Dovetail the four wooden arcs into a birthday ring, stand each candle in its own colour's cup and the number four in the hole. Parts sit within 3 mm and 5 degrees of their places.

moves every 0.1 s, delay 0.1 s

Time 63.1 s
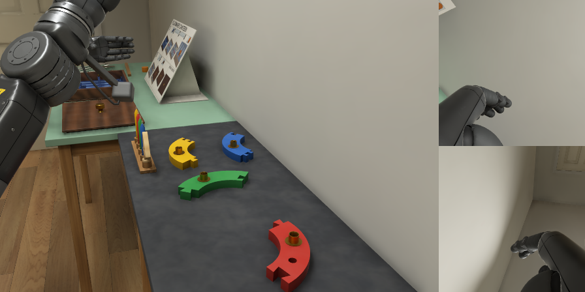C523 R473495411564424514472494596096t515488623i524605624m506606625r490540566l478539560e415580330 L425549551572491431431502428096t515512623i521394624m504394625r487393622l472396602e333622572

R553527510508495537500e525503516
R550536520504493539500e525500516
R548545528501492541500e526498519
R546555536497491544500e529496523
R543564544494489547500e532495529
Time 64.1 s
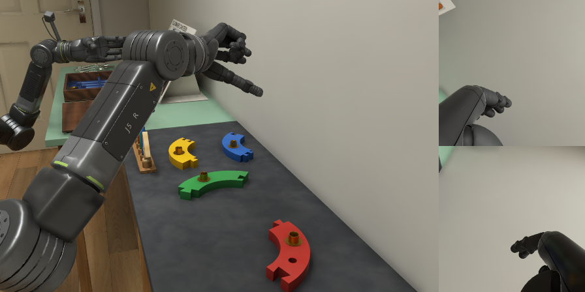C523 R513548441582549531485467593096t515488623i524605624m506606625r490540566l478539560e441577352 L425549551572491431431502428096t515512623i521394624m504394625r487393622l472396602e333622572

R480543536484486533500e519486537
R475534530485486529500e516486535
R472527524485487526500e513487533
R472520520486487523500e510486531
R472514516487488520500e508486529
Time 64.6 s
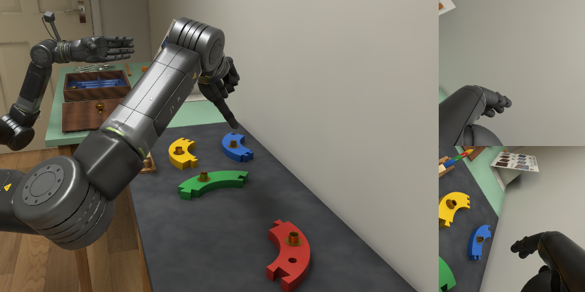C523 R502568456540588527478480595096t515488623i524605624m506606625r490540566l478539560e450571368 L425549551572491431431502428096t515512623i521394624m504394625r487393622l472396602e333622572

R473510512489488518500e507489527
R475506509490490515500e506491525
R478503507491491513500e505491524
R482501505492492511500e502490519
R485499503494493509500
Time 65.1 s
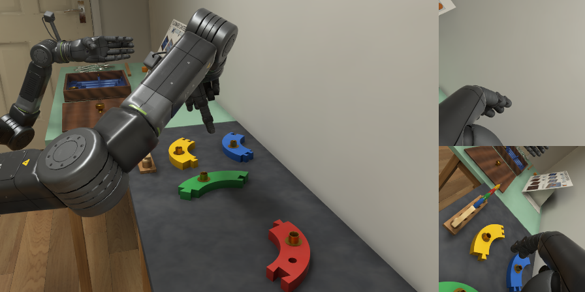C523 R490573461511598516465489593096t515488623i524605624m506606625r490540566l478539560e453566380 L425549551572491431431502428096t515512623i521394624m504394625r487393622l472396602e333622572

R488500502495495507500
R491498501496496504500
R494498500498498502500
R496498499499499501500
R498499500
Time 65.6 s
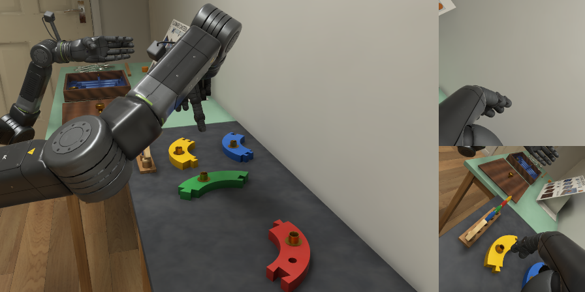C523 R485573462502599510459491591096t515488623i524605624m506606625r490540566l478539560e453563385 L425549551572491431431502428096t515512623i521394624m504394625r487393622l472396602e333622572

hold
hold
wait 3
R499498498
R498498498
hold
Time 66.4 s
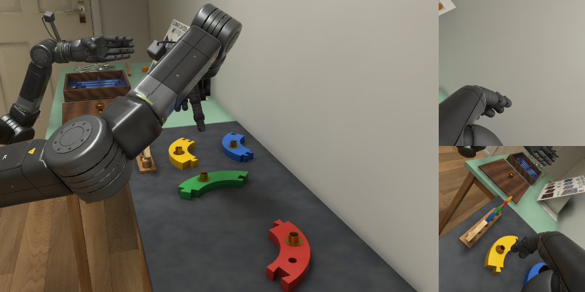C523 R485573462501600510459492591096t515488623i524605624m506606625r490540566l478539560e453563385 L425549551572491431431502428096t515512623i521394624m504394625r487393622l472396602e333622572

hold
hold
R501502500t500502501i500495501m500498500
R502506501t500507501i500489501m500492500
R504513503t500511501i500486501m500488500
R506519504t500512501i500488500m500488500
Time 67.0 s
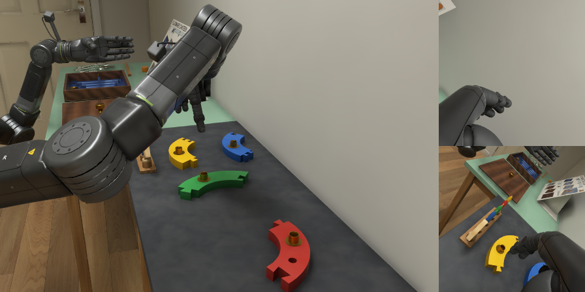C523 R485573462501600510459492591096t515490624i524600625m506603625r490540566l478539560e454564385 L425549551572491431431502428096t515512623i521394624m504394625r487393622l472396602e333622572

R509527505t500512500i500491500m500488500
R511532506t500506500i500496500m500495500e504513504
R513535507t500505500i500497500m500495500e503513504
R513535507t500504500m500498500
R512536507t500514500i500494500m500494500r500501498l501501498
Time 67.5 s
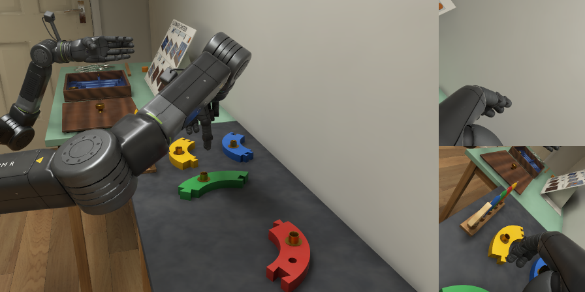C523 R490586464501600510459492591068t515505624i524586626m506589625r490540566l478539560e455569386 L425549551572491431431502428096t515512623i521394624m504394625r487393622l472396602e333622572

R511534506t500502500i500499500m500499500r500501500l501500500
R508529505t500511499i500494500m500493499r500500499l501500499
R506524503t500495500i500503500m501501500r500500501l500500501
R503515502
R502510501i500504500
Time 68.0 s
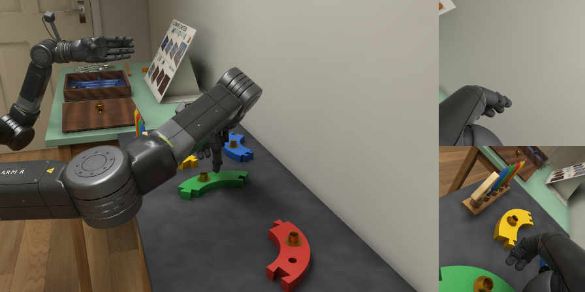C523 R495602467501600510459492591052t515515624i524581626m506582625r490540565l479539559e457576388 L425549551572491431431502428096t515512623i521394624m504394625r487393622l472396602e333622572

Rm500501500
hold
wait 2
R499501500
R499503500
R499505501
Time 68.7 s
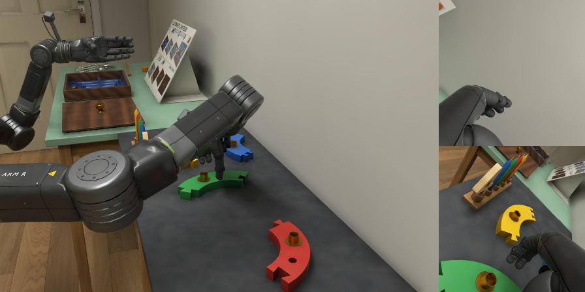C523 R496605468501600510459492591062t515509625i524585626m507585625r490540566l479539559e457578389 L425549551572491431431502428096t515512623i521394624m504394625r487393622l472396602e333622572

R499505501
R498506501
R498506500500499500500
R499505500e500500502
R499505500
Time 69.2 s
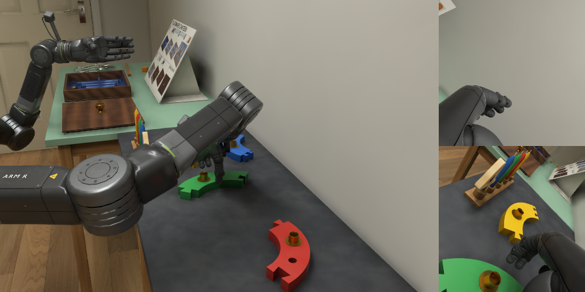C523 R495608468501600510459492591062t515509625i524585626m507585625r490540566l479539559e457579388 L425549551572491431431502428096t515512623i521394624m504394625r487393622l472396602e333622572

R499505500
R499506499
R500505499t500503500i500497500m500497500
R500505499t500505500i500496500m500495500
R499504499i500496500m500495500
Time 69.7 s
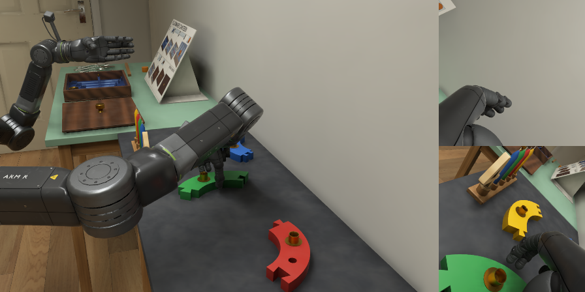C523 R495611468501600510459492591061t515509625i524585626m507585625r490540566l479539559e457580388 L425549551572491431431502428096t515512623i521394624m504394625r487393622l472396602e333622572

Rt500502500i500499500m500499500
R499500500t500509499i500495499m500496499r500500498l500500499
Rt500503500i500498500m500498500r500499500l501500500
Rt500508499i500495499m500495499r500500498l500500499
Rt501513498i499493500m500493499r500500497l501500497
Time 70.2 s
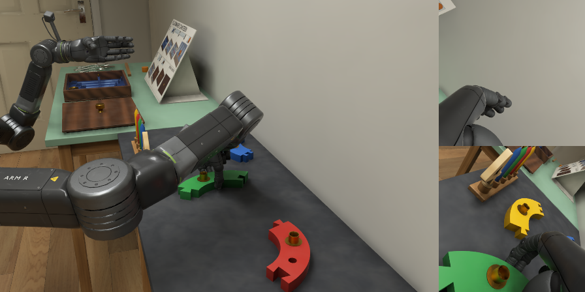C523 R496612468501600510459492591047t515517624i524579625m506579625r490540565l479539559e457581388 L425549551572491431431502428096t515512623i521394624m504394625r487393622l472396602e333622572

Rt501519496i499491499m500490498
Rr500500497
Rt501521496i499489499m499488498r500500497l501501498
Rl500501498
Ri499488498r500500497l500500498
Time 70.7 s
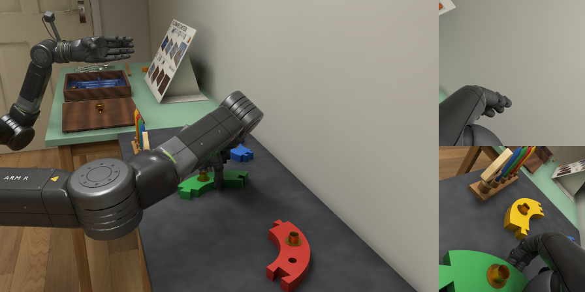C523 R496612468501600510459492591044t515518624i523577625m507577625r490540561l479539556e457581388 L425549551572491431431502428096t515512623i521394624m504394625r487393622l472396602e333622572

Rr500501497l500500498
hold
R499498499
R499495499i500490498r500501498l500501498
R499491499
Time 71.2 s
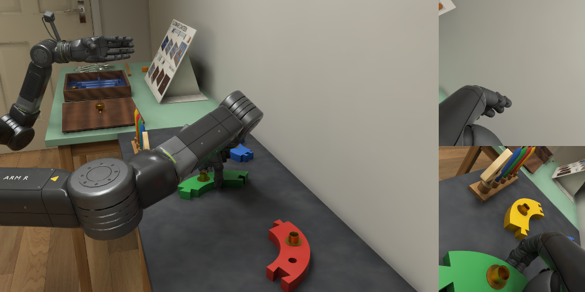C523 R495612468501600510459492591044t515518624i523576625m506576625r490541558l479540553e457580388 L425549551572491431431502428096t515512623i521394624m504394625r487393622l472396602e333622572

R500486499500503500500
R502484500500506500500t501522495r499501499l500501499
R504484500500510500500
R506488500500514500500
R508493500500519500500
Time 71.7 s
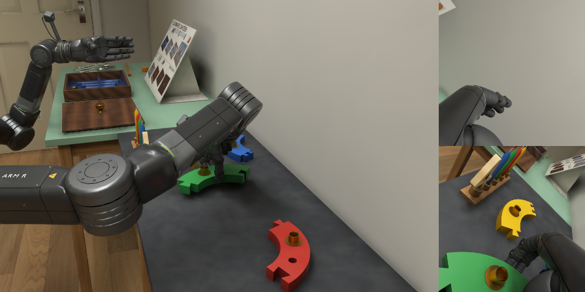C523 R496607468501600509465492593043t515518624i524576625m506576625r490542556l478542551e457578388 L425549551572491431431502428096t515512623i521394624m504394625r487393622l472396602e333622572

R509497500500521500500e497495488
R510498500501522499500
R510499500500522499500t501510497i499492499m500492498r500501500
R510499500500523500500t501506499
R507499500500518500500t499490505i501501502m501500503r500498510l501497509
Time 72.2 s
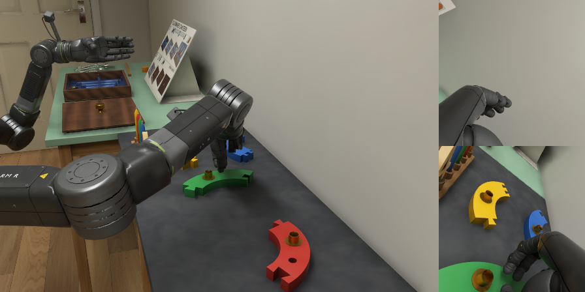C523 R501606469505600508497492600011t516540619i523565623m506565623r490542556l478542551e455576382 L425549551572491431431502428096t515512623i521394624m504394625r487393622l472396602e333622572

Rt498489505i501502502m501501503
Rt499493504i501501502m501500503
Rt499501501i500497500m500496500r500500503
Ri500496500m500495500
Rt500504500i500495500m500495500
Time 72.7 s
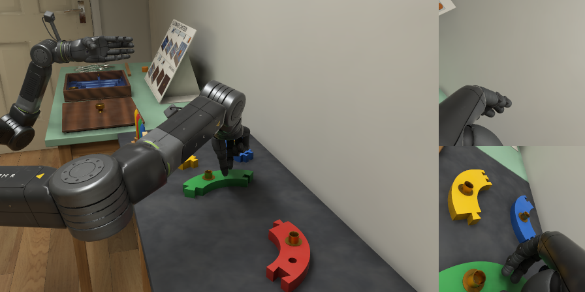C523 R503606469506600507513492599014t515533624i524563625m507562625r490540566l479539559e455575380 L425549551572491431431502428096t515512623i521394624m504394625r487393622l472396602e333622572

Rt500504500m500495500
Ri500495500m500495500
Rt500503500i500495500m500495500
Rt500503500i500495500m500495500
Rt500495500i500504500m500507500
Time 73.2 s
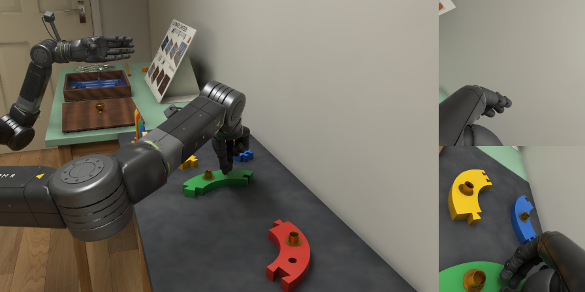C523 R503606469506600508513492599002t515538624i524556625m507554625r490540566l479539560e455575380 L425549551572491431431502428096t515512623i521394624m504394625r487393622l472396602e333622572

R499498500500499500500t500488500i500511500m500514500
R498497500500496500500t500483500i500517500m500516499
R497496500500493500500t500482500i500518500m500518500
R496496501500490500500t500482500i500518500m500519500
R495496501500487500500t500485500i500515500m500516501
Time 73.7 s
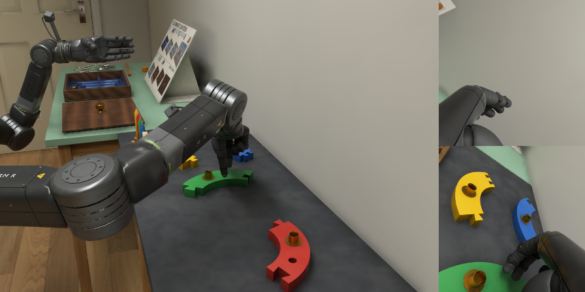C523 R503605469505600508508492599031t515523624i524571625m507569625r490540566l479539560e455576381 L425549551572491431431502428096t515512623i521394624m504394625r487393622l472396602e333622572

R494496502500485500500i500509500
R494497501500484500500
R494497501501484500500
R493499501501483500500
R494500501500484500500
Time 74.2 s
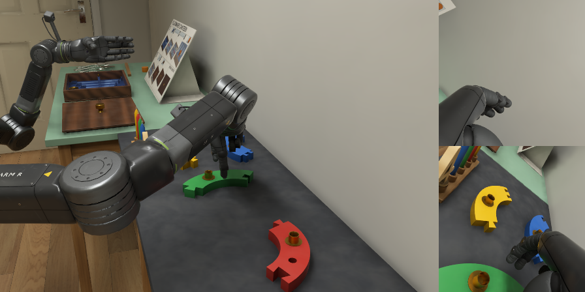C523 R501604470504600509485492598061t515509624i524585626m507585626r490540566l479539560e456577386 L425549551572491431431502428096t515512623i521394624m504394625r487393622l472396602e333622572

R494501501500486500500
R496500501500489500500
R496499500500492500500
R498499500500495500500
hold
